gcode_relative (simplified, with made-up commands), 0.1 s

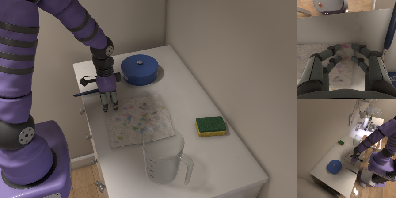R 357 195 17, 0 -1 -100, 6 100 -1, 27, tips 18 -22 147, 18 21 147, -18 21 147, -18 -21 147. Camera 232 -622 790, 24 70 -68, 94 -33 0

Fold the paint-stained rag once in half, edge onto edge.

G91 G1 X0.5 Y0.2 Z-0.9 A0.0 B0.0 C0.0 S28.1
